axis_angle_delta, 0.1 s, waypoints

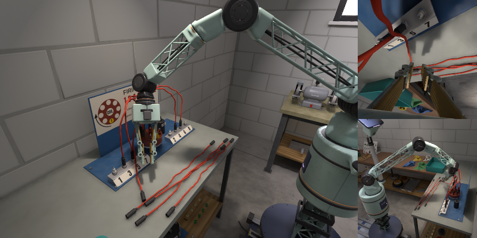R 732 586 114, -37 40 -84, -62 -78 -10, 27. Base. Camera 249 1042 661, 51 -73 -47, -81 -58 2

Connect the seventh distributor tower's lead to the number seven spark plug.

position: -1.0 5.0 -2.8; rotation: -0.36 0.87 0.33 3.6
base: 0.1 0.0 0.0
